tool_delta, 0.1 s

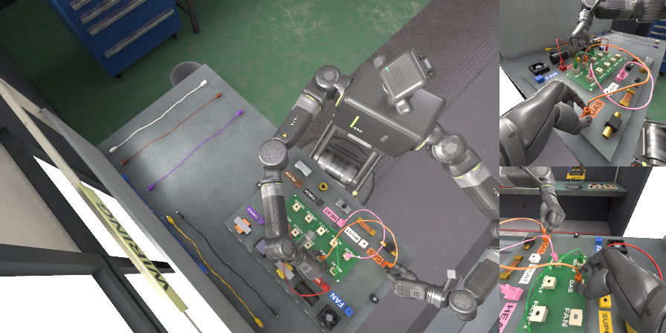R 243 1102 42, 50 82 29, 51 0 -86, 8, tips 18 30 124, 17 61 126, 6 45 63, -10 43 56, -22 41 51. L 486 1111 15, -15 78 61, 98 3 21, 7, tips 17 -30 124, 16 -59 125, 6 -45 63, -10 -43 56, -22 -42 51. Base. Camera 1169, -1 94 33, 100 1 0

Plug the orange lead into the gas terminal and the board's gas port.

R502501497500490500503t497499500i498504500m500498508r500499504l500498505 L503500498499489500503t499500500i500496500m500500502r500501502l501501501 B500500500
